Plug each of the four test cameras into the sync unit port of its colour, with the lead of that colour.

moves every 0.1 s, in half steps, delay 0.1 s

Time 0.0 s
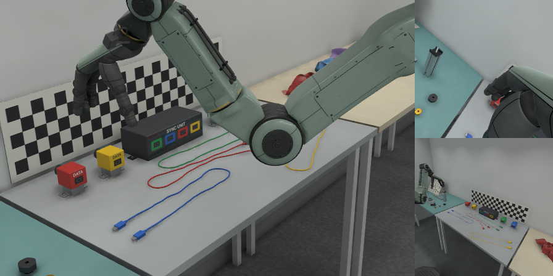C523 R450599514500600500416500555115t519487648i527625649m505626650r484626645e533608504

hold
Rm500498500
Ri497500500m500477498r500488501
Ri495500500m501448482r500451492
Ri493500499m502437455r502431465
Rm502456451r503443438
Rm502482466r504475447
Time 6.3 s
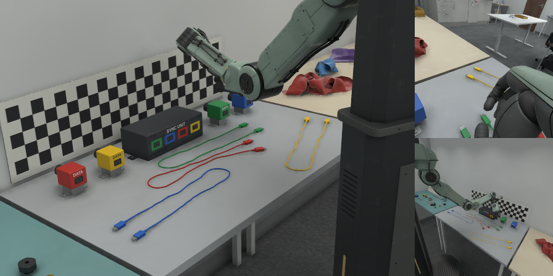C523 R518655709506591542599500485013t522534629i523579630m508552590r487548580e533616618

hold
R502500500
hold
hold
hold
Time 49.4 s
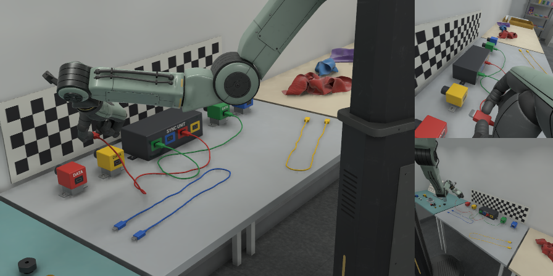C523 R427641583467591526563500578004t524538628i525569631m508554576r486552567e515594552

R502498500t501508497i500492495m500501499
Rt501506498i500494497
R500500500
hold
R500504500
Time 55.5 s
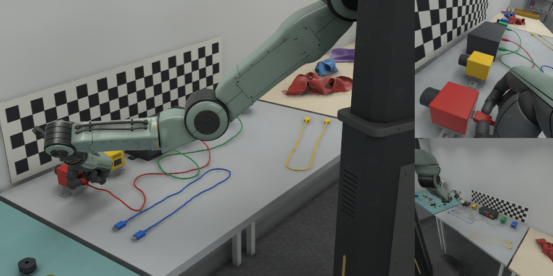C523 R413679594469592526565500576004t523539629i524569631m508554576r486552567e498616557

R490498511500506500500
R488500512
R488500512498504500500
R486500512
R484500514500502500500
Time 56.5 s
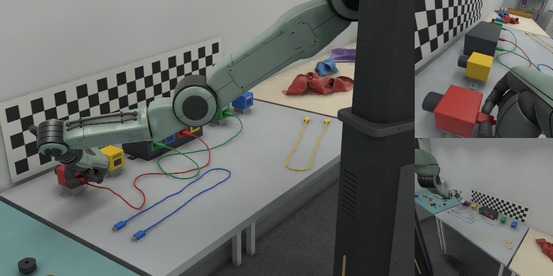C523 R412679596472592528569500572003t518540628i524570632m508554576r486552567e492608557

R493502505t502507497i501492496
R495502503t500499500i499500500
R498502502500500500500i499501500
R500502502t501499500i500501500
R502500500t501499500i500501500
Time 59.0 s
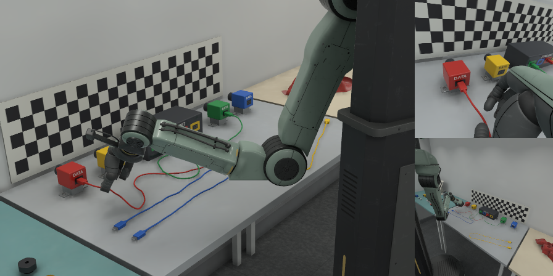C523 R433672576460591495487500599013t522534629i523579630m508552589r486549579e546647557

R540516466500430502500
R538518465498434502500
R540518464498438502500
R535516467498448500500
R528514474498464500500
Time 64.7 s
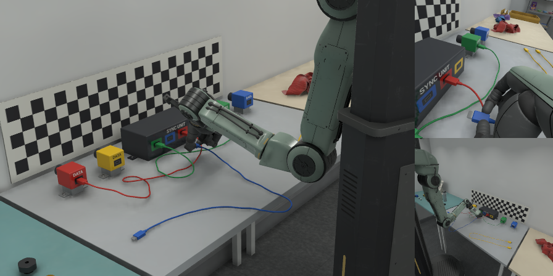C523 R486679651467591526562500578004t522539628i524570631m508554576r486552567e561650568

R472502522500508500500
R461502530500508500500
R459502532500508500500
R461500530500506500500t501508497
R465498529500504500500t501507497
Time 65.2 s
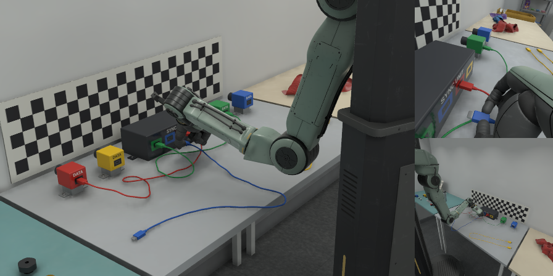C523 R478679658469591529568500574004t522539628i524570631m508554576r486552567e551648574

R472498524t501509497i502491495
R479500517t501508497i501492496
R486500510t501507497
R491498507
R493500505
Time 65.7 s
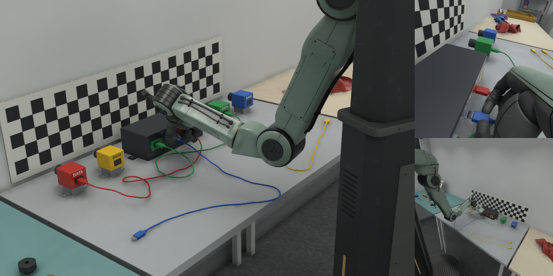C523 R471679663470591529568500573004t522539628i524570631m508554576r486552567e544645578

R495500505
R495500503
R495500503t502509497i502491495
R495500503t502510496i502489494
Rt502512496i502488494
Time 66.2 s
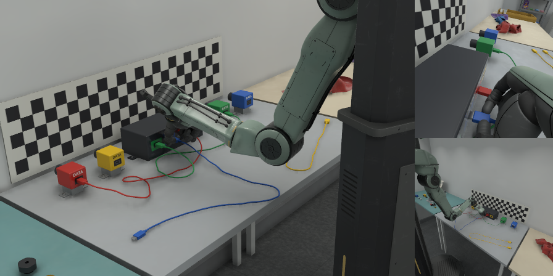C523 R470679664470591529569500573004t521539628i524570631m508554576r486552567e542644579

Rt503513495i503487493
Rt503514494i503485492
Rt503515493i503484491
R496500501
hold
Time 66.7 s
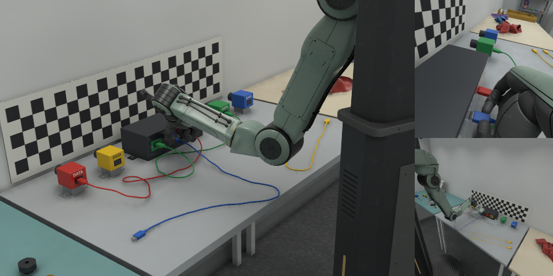C523 R470679664470591529568500573003t521540628i524570632m508554576r486552567e542644579

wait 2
R496500501498502500500
R496500501498504500500t505521489i505478486
R496500501500504500500t505526486i506474482
Rt505527485
R493500503500502500500i506473481
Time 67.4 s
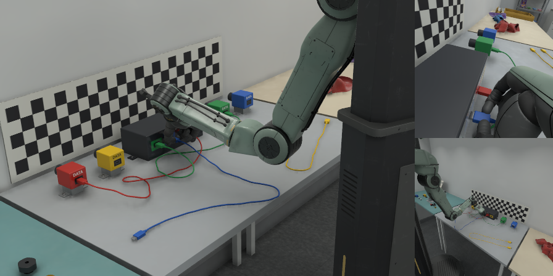C523 R470679664470591529570500571003t521540628i524570632m508554576r486552567e541644580

R493500503500504500500
R491500505
R489500506
R489500508
R487500508500502500500
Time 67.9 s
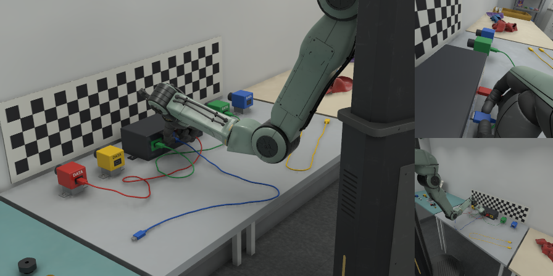C523 R470679664471591530572500570003t519541628i524571632m508554576r486552567e540643580

R486500510
R484500510
R484500510
R486500510
R489500508500500500500t509526485
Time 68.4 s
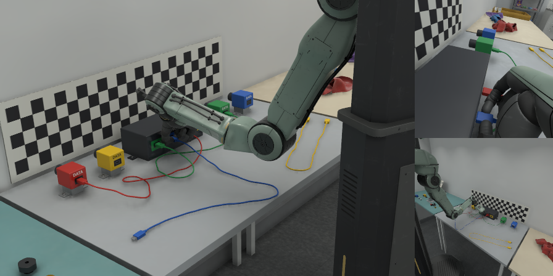C523 R468679666471591530573500569003t518541628i524571632m508554576r486552567e538642582

hold
hold
R491500507t505514494i503485492
R493500505497500504500t500500501i500499500
R495500503493500507500t499499500i499500500
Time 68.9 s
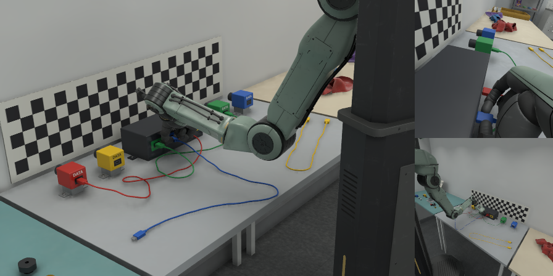C523 R468679665471591530573500568002t518541628i526571632m508554576r486552567e538642582

R498500502491498507500t500499500i499501500
R500500500489498504500t501499500i500501500
R502498498491500505500t501499500
R502498498t500496500i499504500
R502500498i499504499
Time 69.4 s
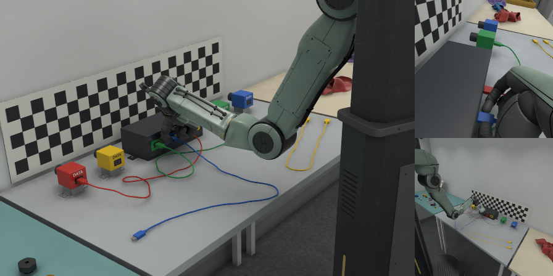C523 R467679665466591523572510568006t518538628i524573633m508554576r486552567e538642583

R502500498t501498500m500500501r500499501
R502498498t503501500i500501499m500499506r500498506
R505494497505500497500m500500507
R509486493509500493500t502501500i500499499m500500507r500499507
R517470484509500491500t502501500m500500506r500499506
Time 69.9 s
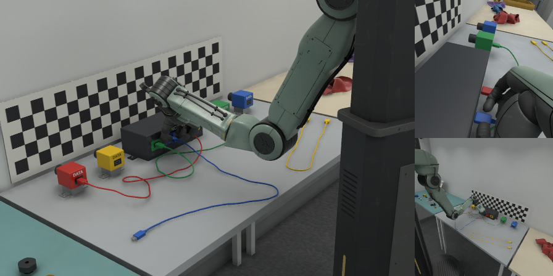C523 R468678665467591525573507568009t520537628i524576631m508553582r486549573e539642582

R523458471507496491500m499499506r500499505
R518462438505482495500
R509474404502466498500m500500502
R499486389502456500500m500500501r500500501
R494494384500450502500
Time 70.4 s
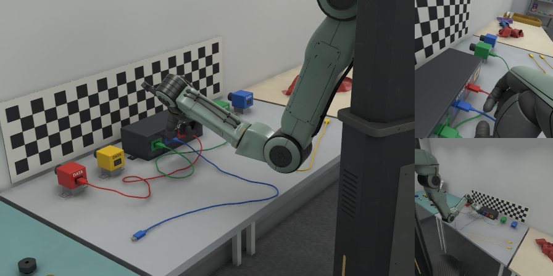C523 R472669648467591525559500581008t522537628i523576631m508553589r486548579e547647574

R490498383498444502500
R490502385500442500500
R490506385500438500500
R488508385498436502500
R488510385498436502500
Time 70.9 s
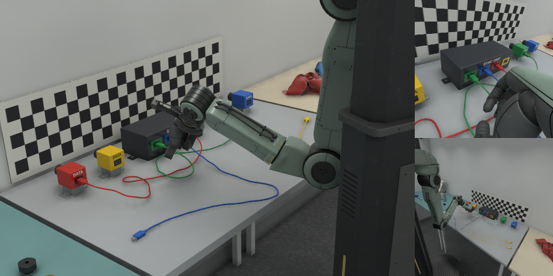C523 R469669615459591504509499600008t522538628i523576631m508552589r486548580e569651562

R490514385498434502500
R488516385498436502500
R488516385498438502500
R488518385498440502500
R488520385498444502500
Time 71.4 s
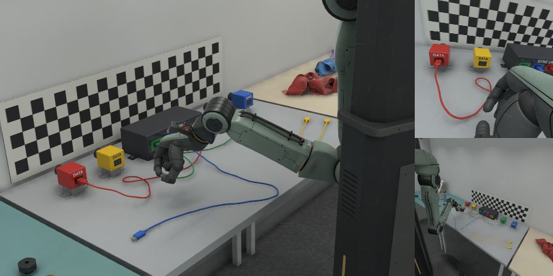C523 R466673583464591481451499587008t522538628i523576631m508552589r486548580e585651558

R488520383496448501500
R489520387496454501500
R493516414498466502500
R495512443498480500500
R496508471496490499500
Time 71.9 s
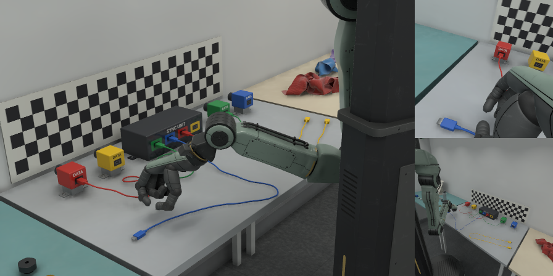C523 R464678555474591468421499562008t522538628i523576631m508552589r486548580e589651560

R499502492
hold
hold
R491508491t500497500i500502500
R483518481t500496500i499503500
